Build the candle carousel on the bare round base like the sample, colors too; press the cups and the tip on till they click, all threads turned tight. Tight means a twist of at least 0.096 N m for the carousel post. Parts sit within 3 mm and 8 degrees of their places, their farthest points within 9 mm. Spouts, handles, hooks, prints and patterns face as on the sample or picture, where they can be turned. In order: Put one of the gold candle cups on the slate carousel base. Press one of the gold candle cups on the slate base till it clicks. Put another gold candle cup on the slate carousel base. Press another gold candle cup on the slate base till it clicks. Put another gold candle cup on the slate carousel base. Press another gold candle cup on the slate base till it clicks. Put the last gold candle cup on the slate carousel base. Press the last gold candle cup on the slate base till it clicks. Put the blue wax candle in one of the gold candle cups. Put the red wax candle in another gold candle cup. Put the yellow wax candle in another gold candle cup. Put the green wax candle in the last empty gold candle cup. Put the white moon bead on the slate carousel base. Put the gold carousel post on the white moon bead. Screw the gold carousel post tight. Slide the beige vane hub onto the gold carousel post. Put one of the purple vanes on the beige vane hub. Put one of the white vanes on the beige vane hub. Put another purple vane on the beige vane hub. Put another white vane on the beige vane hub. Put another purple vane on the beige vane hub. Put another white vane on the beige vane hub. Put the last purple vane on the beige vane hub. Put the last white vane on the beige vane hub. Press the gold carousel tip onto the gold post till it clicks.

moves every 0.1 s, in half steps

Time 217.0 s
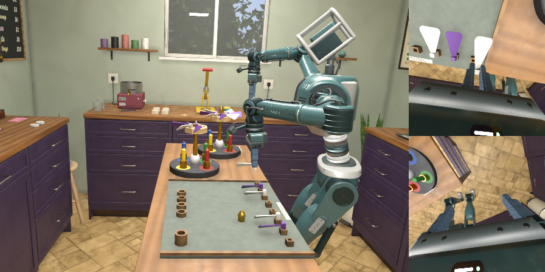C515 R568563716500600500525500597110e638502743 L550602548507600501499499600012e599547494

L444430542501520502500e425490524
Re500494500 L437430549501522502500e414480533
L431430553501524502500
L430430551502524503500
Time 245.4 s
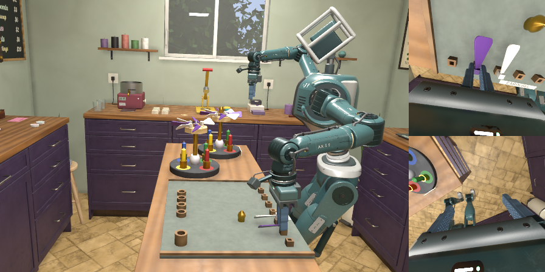C515 R568564716500600500525500597110e637502743 L558618461508600502494499600013e622555492

hold
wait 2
L500498500
L500484500
L499466503
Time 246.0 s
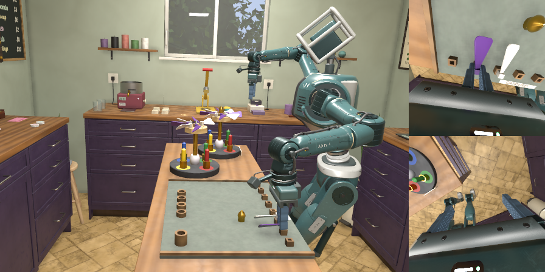C515 R568564716500600500525500597110e637502743 L558617461507600502494499600012e622555492

L498450508500504500500
L492442517500512500500e500502500
L483444537500526500500
L475452558502542499500
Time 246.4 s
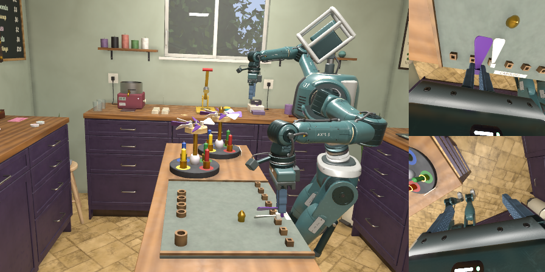C515 R568563716500600500525500597110e637501743 L557607464507600501500499600012e622555492

L469458574502554499500
L462462586501562502500
L460466591501564502500
L461468593503564501500e471496499
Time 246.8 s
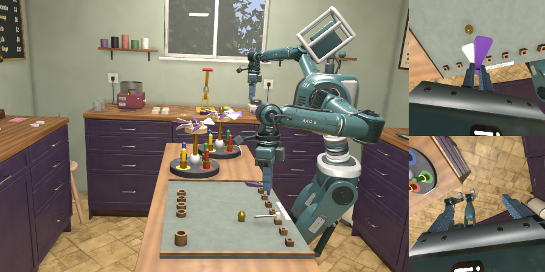C515 R568564716500600500525500597110e637501743 L549597482506600497545500589012e620553492

L460468591503564501500e462498500
L460466591503566501500
L462466590502566499500
L460468591502564499500
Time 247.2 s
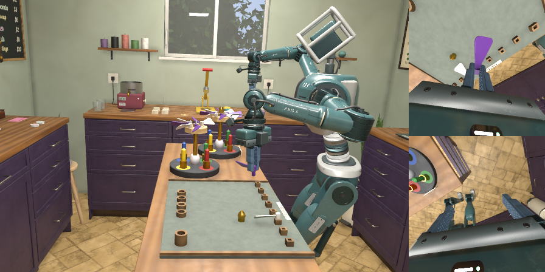C515 R568564716500600500525500597110e637501743 L541590502504600495582499558012e611551492

L460468591503564501500
L460468591504564500500
L462466590503564498500
L462468590502564499500
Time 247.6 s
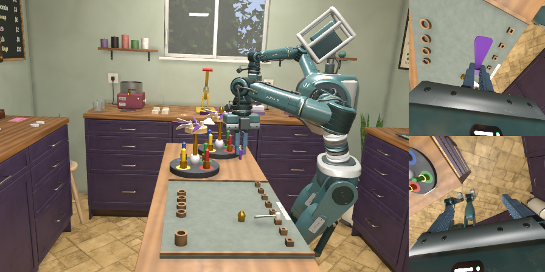C515 R568564716500600500525500597110e637501743 L534584518503600495598498520012e597547494

L461468593503564501500
L461468593503564501500
L460466591502564499500
L462466590502564499500
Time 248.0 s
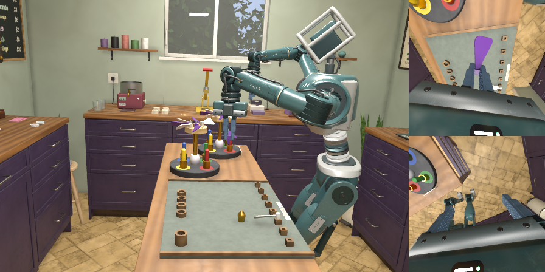C515 R568564716500600500525500597110e637501743 L524576540501600495594498467012e582542500

L463466592502564499500e432468545
L461466593503564498500
L460466591502564499500
L462468590502566499500
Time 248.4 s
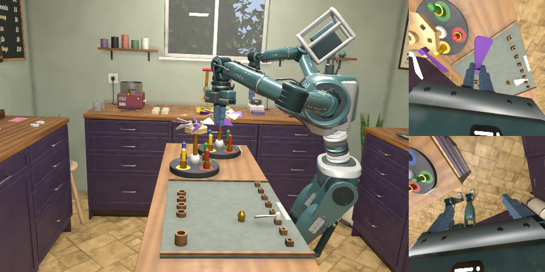C515 R568564716500600500525500597110e638502743 L516569560500600496568497427012e567535511

L463468592502566499500
L462470590502564499500
L465476583502558499500
L469484574502552499500e461478565
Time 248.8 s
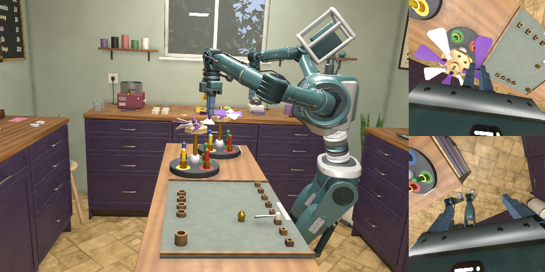C515 R568564716500600500525500597110e638502743 L508562578500600497528497404012e555530526

L477500557500542500500
L483514541500530500500
L491528520500516500500
L496530505
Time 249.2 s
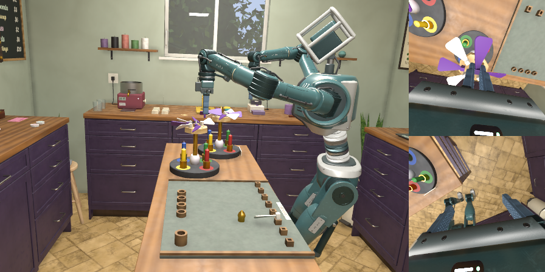C515 R568564716500600500525500597110e637502743 L505563587500600497506497400012e550530534

L502520499
hold
L500500500
hold
hold
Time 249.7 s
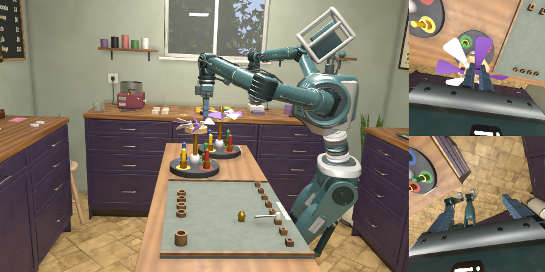C515 R568564716500600500525500597110e638502743 L504567587499600497505497400012e550531533

hold
L500512500504500500500
L499524498509500499500
L499534498
L499536498
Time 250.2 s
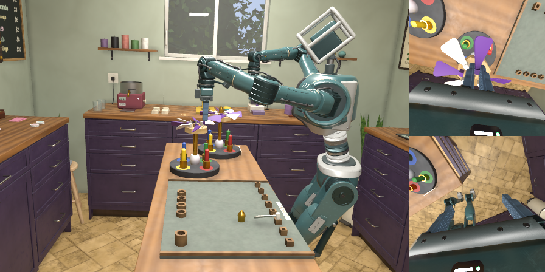C515 R568564716500600500525500597110e638502743 L504570587500600501505501400012e551533531

L500534500
L500530500
L500532500
L500534500
